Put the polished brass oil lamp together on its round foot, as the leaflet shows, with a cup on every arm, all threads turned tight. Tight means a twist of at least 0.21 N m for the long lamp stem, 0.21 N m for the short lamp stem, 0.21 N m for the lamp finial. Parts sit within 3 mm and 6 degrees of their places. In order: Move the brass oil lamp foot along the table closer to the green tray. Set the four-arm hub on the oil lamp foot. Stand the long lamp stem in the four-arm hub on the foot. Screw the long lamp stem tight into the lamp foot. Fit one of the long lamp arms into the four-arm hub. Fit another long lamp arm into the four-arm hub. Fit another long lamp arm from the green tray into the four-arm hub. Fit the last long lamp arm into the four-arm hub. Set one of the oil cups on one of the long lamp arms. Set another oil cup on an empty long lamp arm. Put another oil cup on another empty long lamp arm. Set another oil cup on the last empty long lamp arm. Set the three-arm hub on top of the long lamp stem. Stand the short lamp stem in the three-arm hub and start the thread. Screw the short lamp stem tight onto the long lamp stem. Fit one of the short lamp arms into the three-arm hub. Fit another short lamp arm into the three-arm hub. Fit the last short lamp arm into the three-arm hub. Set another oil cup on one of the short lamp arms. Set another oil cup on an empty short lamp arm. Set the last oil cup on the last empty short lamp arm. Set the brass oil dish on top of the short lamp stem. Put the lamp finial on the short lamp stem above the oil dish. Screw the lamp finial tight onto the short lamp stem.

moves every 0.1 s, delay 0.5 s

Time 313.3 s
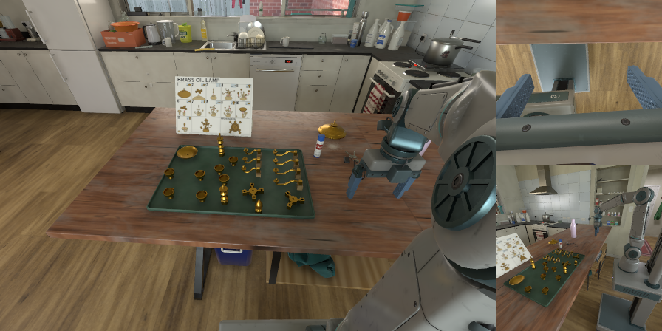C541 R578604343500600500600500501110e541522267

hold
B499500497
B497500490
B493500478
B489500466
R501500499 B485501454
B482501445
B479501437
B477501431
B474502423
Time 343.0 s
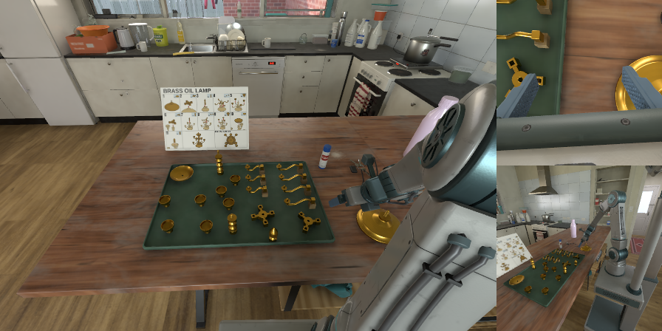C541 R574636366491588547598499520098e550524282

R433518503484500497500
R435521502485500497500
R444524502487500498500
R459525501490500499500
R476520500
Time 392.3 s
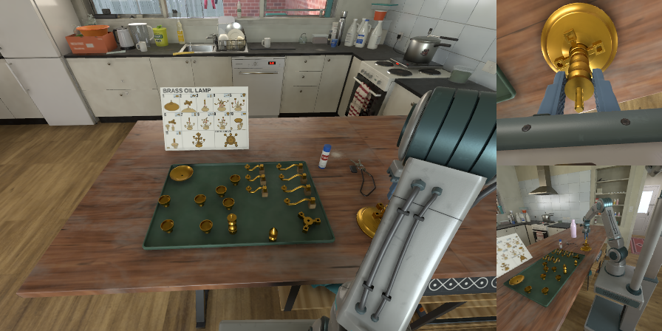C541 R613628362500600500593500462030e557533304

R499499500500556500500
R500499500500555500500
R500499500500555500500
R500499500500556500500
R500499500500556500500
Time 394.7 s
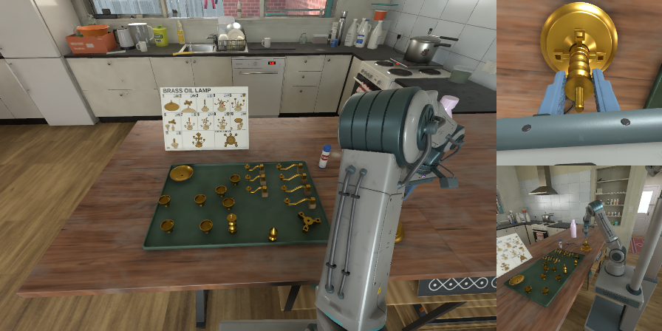C541 R613629362500600500402500480030e545538316

hold
R500497500
hold
hold
R500497500500508500500
R500497500500513500500
R500497500500511500500
R500497500500506500500
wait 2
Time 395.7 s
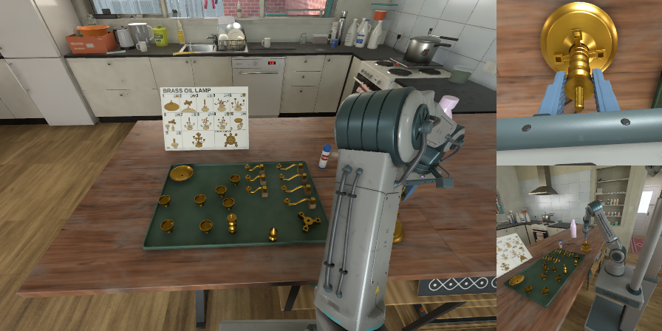C541 R613628362500600500400500490030e544539317

R500500500500500500500
hold
hold
hold
R500500500500500500519
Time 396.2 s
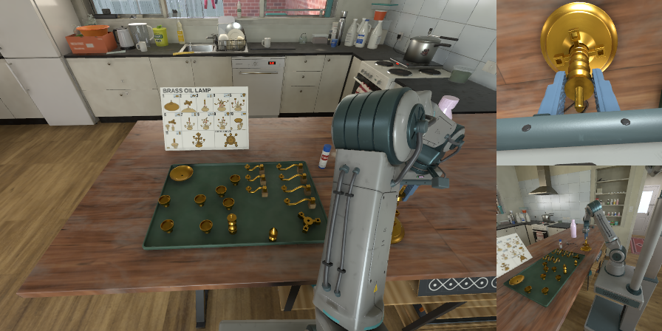C541 R613629362500600500400500501030e544539318

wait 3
R500499499
R500487499500501500500
R499470500500502500500
R498456500500501500500
R497450501499498500500
R489458503497491500500
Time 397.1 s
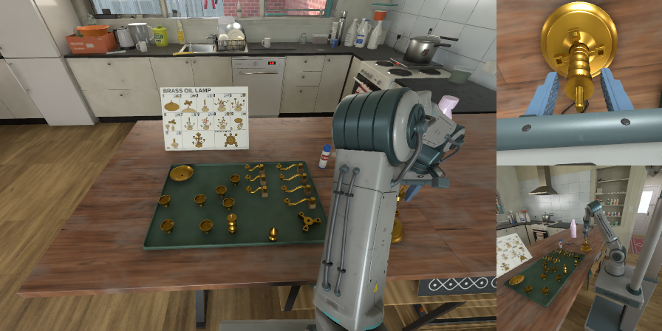C541 R613628362500600500400500501049e544539318

R478472506494482500500
R467487510492474499500
R462496511490469498482
R460503512490467497500
R460508512490467495500
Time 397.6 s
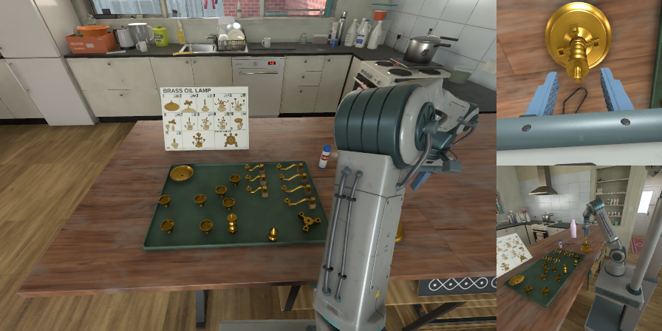C541 R613613362500600500400500502049e543536313

R460511513491467494500
R461514513492467494500
R461517514493467493500
R462520515494466492500
R461524516495466491500
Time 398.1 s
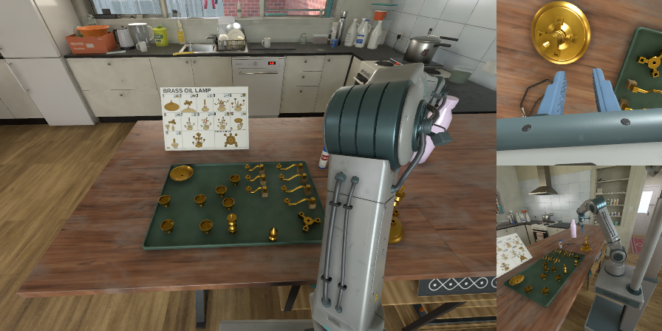C541 R596607367507599486411500454031e534533309

R461528516495467491500
R462535516497468491500
R463542516498469491500
R471544513499476493500
R482540508500485495500
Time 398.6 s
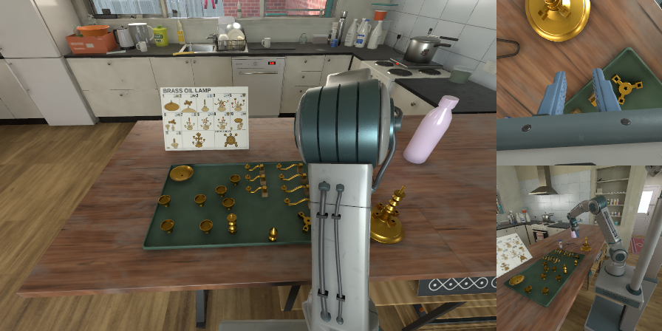C541 R576615374529594484451500413031e524533307

R494526504500493498500
hold
R500501500
hold
hold
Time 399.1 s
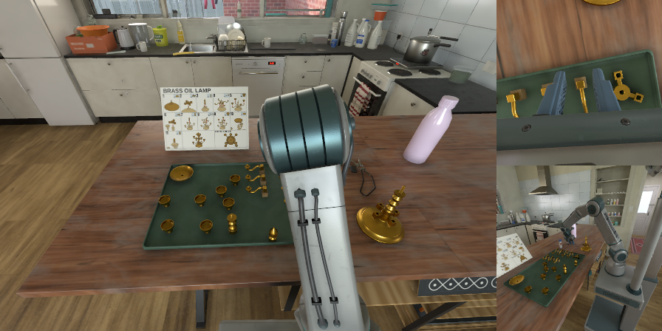C541 R559634381547588499499499400031e513537310

hold
hold
R501501500
hold
hold
hold
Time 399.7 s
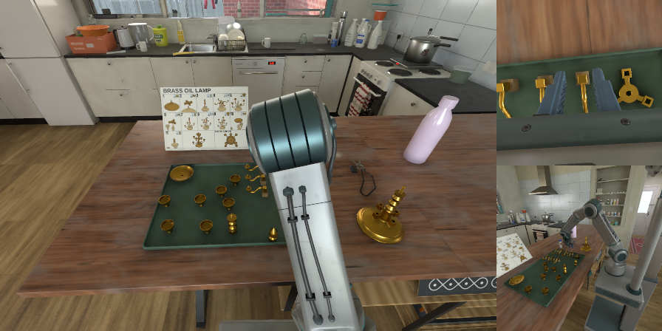C541 R558639382548588501503499400031e512538311

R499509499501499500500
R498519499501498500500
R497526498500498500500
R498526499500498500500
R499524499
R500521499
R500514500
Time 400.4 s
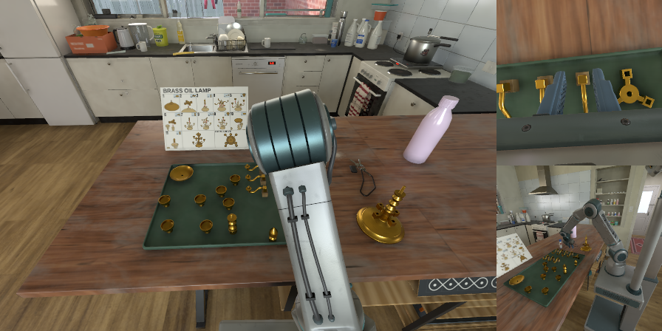C541 R558641382548588502503500400031e511539312

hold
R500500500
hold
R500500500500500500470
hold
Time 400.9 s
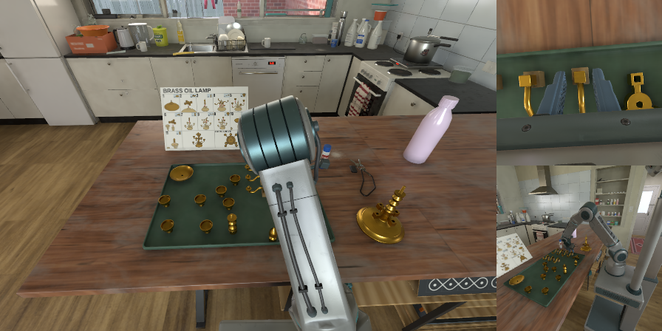C541 R557652381548588503506500400031e509542317

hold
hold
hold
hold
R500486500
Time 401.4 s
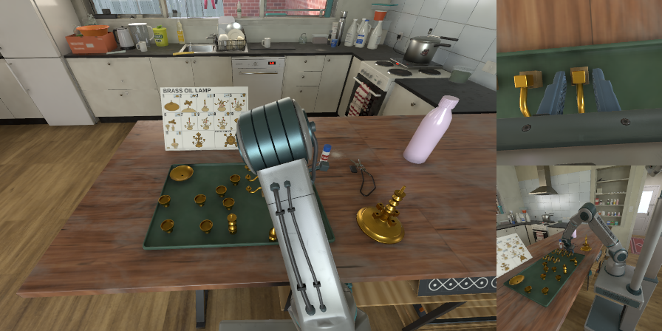C541 R557654381548588503506500400022e509543317

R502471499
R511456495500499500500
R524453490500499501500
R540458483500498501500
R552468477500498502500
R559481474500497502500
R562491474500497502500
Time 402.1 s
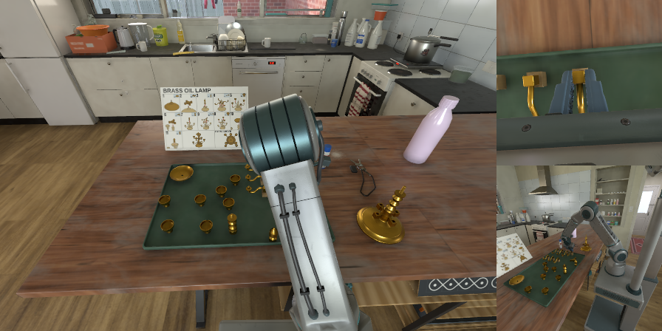C541 R558646381548588503506500400013e510541315

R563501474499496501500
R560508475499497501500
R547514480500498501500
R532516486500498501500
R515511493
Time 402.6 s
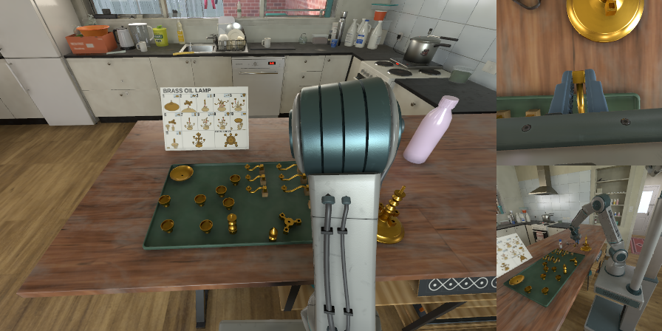C541 R584630370545589506510501401013e526529300

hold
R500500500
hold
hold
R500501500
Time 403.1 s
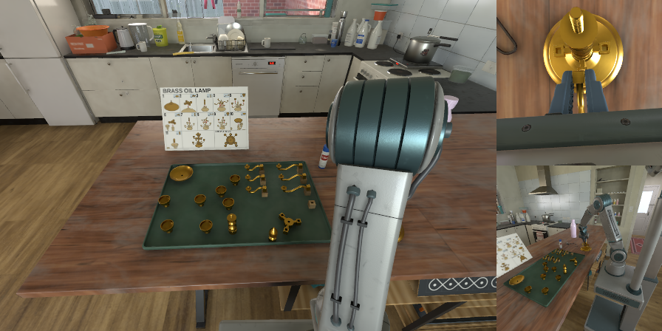C541 R604636362543590506515500401013e535530302

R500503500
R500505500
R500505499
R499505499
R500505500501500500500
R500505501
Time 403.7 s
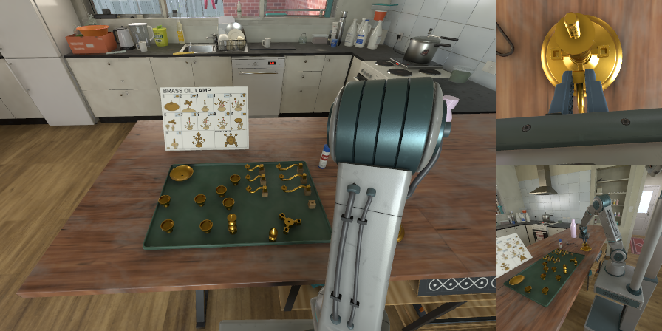C541 R605636361543590507515500401013e535530303

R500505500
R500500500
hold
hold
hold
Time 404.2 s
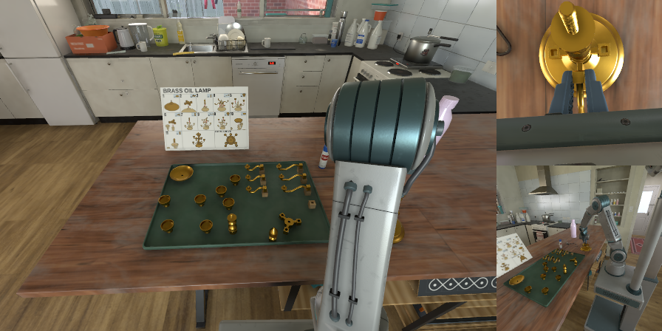C541 R605639361543590507515501401013e535531305

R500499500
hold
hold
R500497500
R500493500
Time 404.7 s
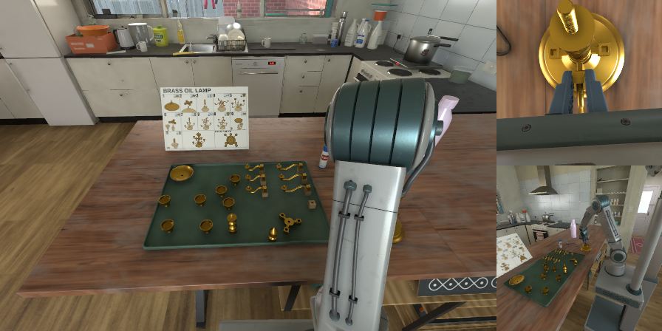C541 R605639361543590507515501401013e535531305

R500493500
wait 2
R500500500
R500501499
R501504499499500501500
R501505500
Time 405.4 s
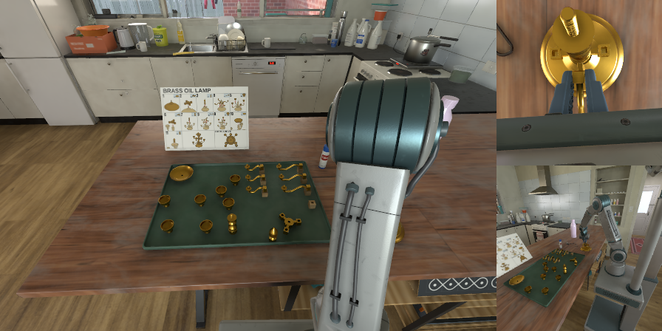C541 R605637361543590507515501401013e535530304

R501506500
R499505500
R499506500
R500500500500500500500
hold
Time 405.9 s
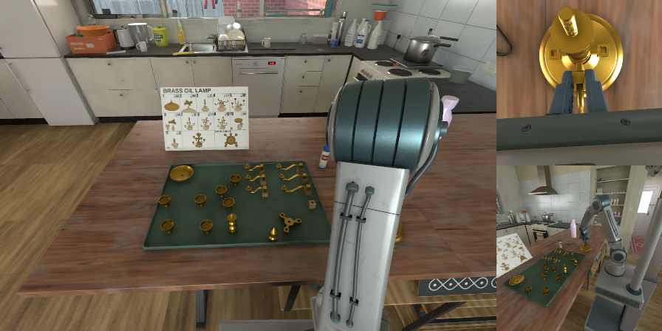C541 R605638361543590507515500401013e536530304

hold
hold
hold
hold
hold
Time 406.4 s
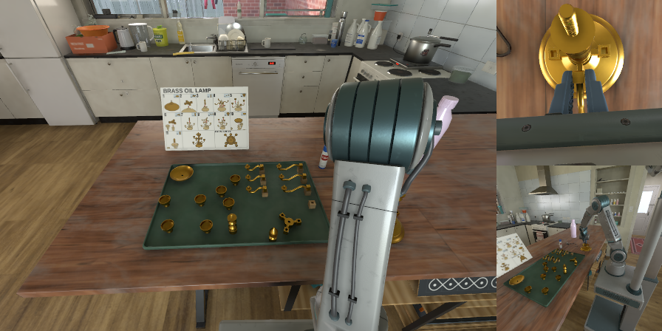C541 R605639361543590507515501401013e535531305

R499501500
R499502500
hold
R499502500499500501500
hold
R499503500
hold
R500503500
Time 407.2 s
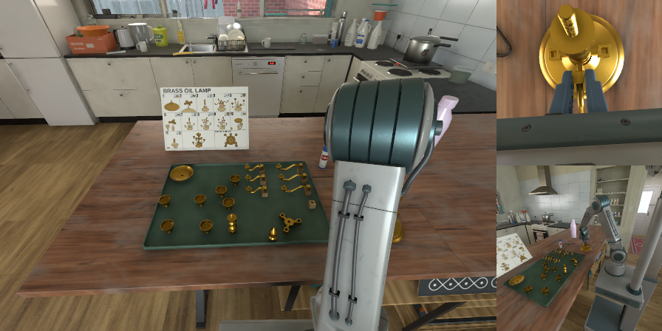C541 R605639361544590507515501401013e535531305

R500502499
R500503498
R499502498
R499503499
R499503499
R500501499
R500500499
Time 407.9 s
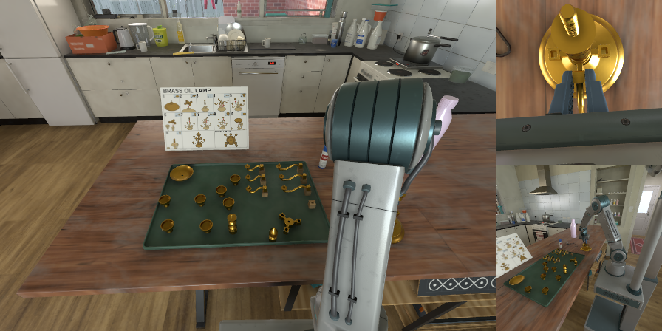C541 R605639361543590507515500401013e535531305

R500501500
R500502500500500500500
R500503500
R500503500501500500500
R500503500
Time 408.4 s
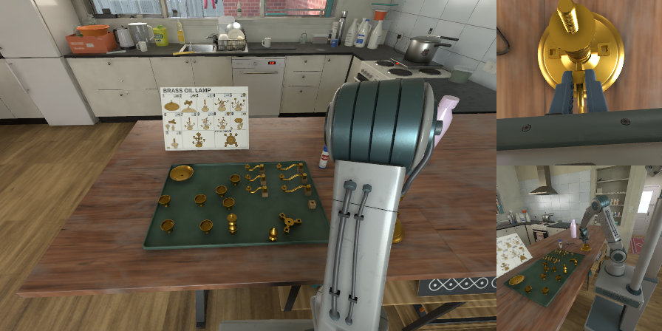C541 R605640361543590507515500401013e535531305

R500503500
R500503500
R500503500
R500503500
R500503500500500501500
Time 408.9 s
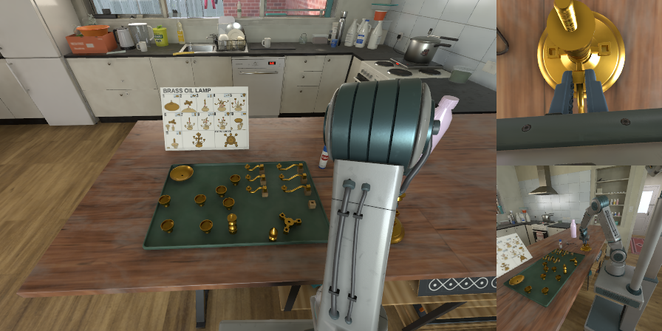C541 R605641361543590507515501401013e535531306

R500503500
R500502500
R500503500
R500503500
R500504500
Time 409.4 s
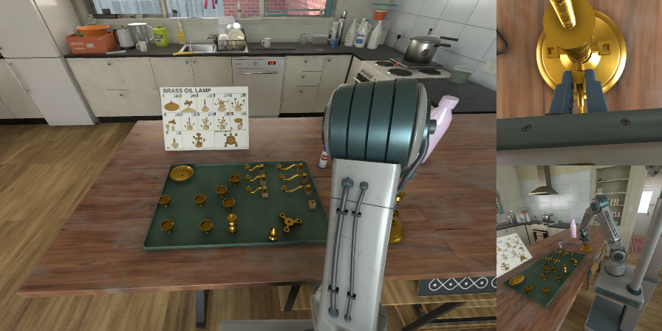C541 R605643361543590507515501401013e535532307

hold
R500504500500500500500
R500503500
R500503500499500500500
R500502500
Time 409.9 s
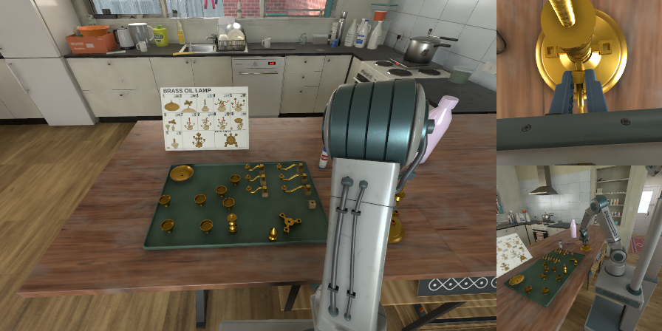C541 R605643361543590507515501401013e536532308

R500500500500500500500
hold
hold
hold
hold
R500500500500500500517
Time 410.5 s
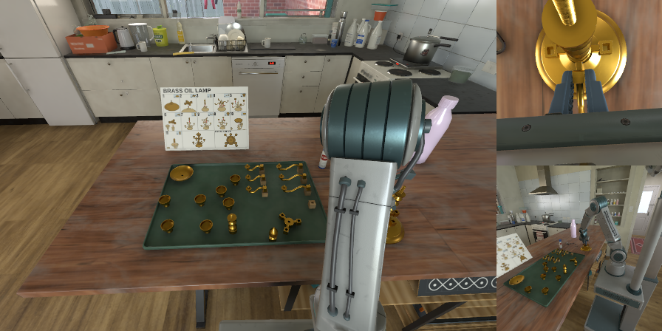C541 R605643361543590507514500401013e535532308

hold
hold
hold
hold
R500492500
R499482500
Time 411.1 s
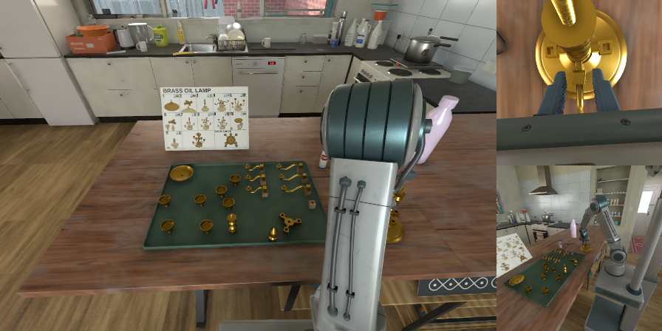C541 R605643361543590507514501401030e535532308

R490478501
R476483503
R461487513500501500500
R451489523500502499500
R448491532500503499500
R449494537500503498500
R452498541500504499500
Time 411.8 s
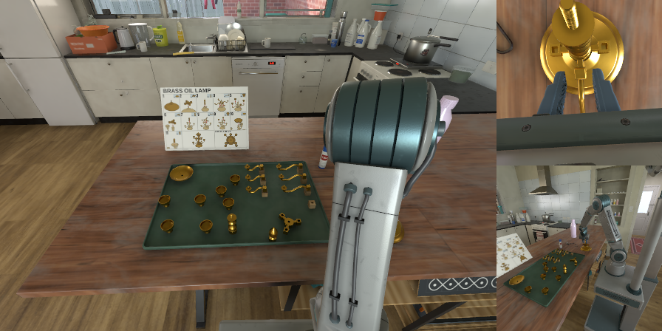C541 R600636362543590507515501401030e533530302

R454501543499504499500
R456505545499503499500
R458509544500503498500
R467514536
R478516526500502499500
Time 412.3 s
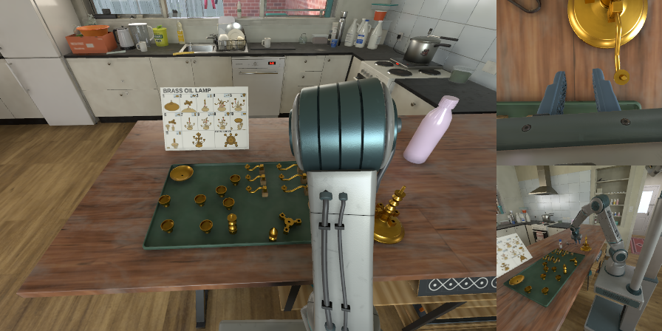C541 R578632375545589506511501401030e524531303

R490512513
R497506505
hold
hold
hold
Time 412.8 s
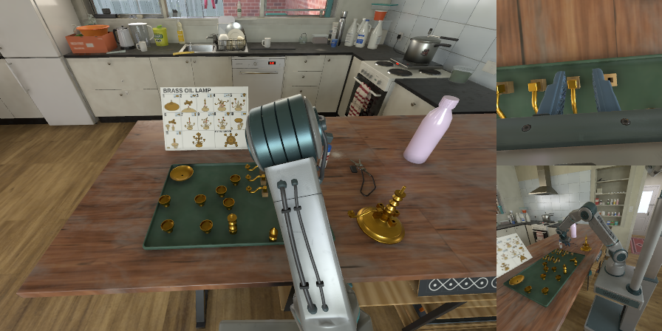C541 R559637395548588502505500400030e512542317

R500509500
R500519500501499500500
R501526501
R500526501
R500524500500499500500
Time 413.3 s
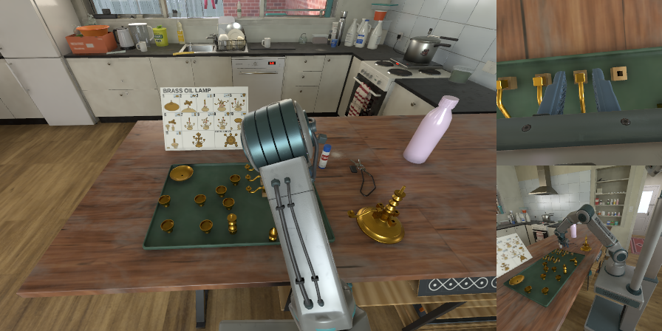C541 R557639397548588502504500400030e510545321

R500522500
R500513500
hold
R500500500
R500500500500500500470
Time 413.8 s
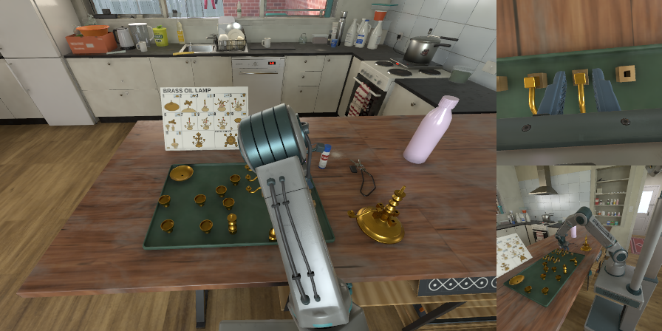C541 R557650397548588503505500400030e508550325

hold
hold
hold
hold
hold
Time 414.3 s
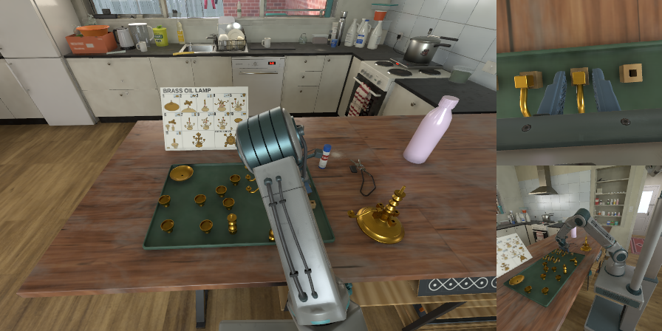C541 R557653397548588503506501400028e508551327

R500486500
R502473498500499500500
R509460489500494500500
R519460478500487501500
R529464466500479501500
R537472458500474501500
R541480453500470501500
R541486453499469501500
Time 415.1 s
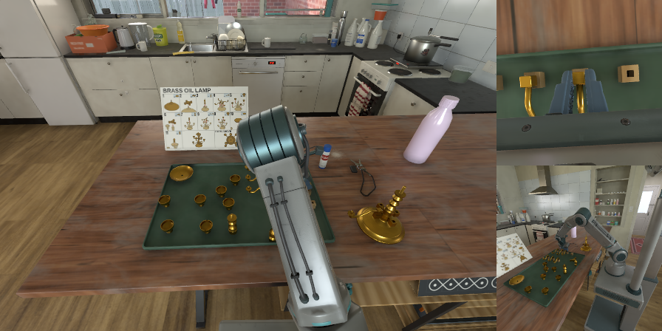C541 R557647397548588504507500400013e510546322

R539490456499470501500
R535493460499472500500
R531496465499475500500
R527498471499478500500
R524499476499481501500
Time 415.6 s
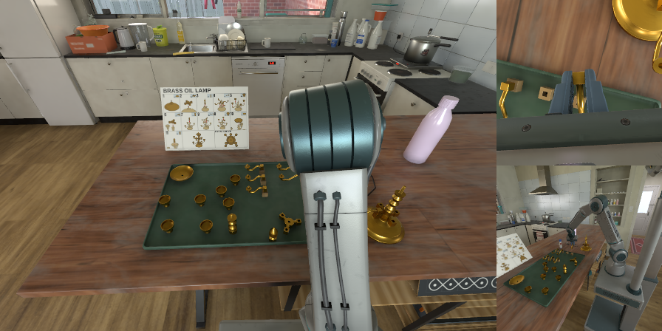C541 R574632378541588523547501412013e528527295

R522499478499482500500
R522500478499481500500
R523501478499480500500
R524501479499479500500
R526502480500477500500e515502504
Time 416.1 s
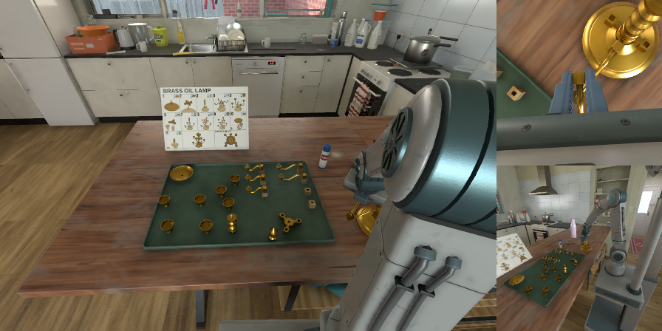C541 R589630361527589537580501440013e541523278

R530504480500473500500
R533507484499471500500
R529510497499473500500
R520511511499479499500
R510510523500487499500
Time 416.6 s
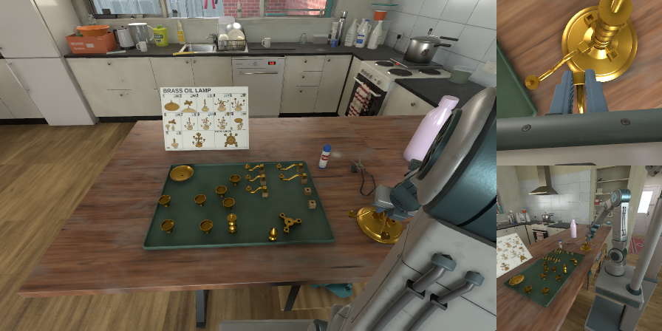C541 R601630350513590542595501469013e546523276

R503508525500493499500
R499504516
hold
hold
hold
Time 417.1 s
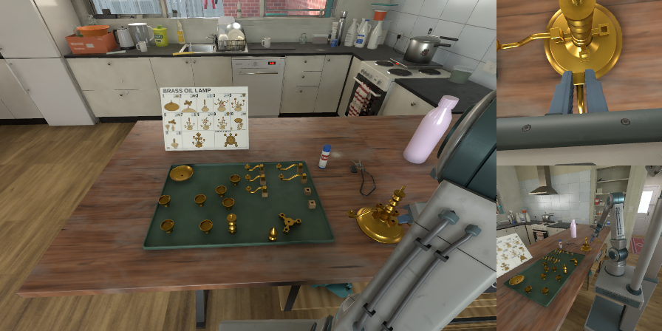C541 R613634347495590543600501508013e557526286

hold
R500502500
R500504499
R501505500
R501505499
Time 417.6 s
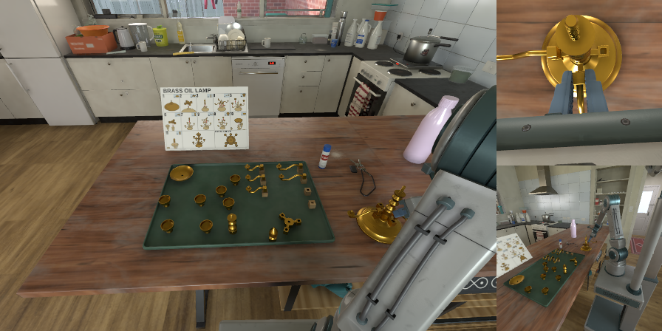C541 R614636354493590543599500515013e560529291

R500505499
R500505499
R500505500
R500505500
R500507500
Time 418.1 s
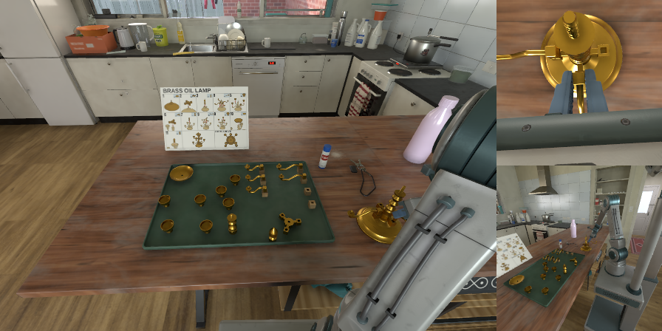C541 R614637354493590543599500514013e560529291

R500500500
hold
hold
hold
hold
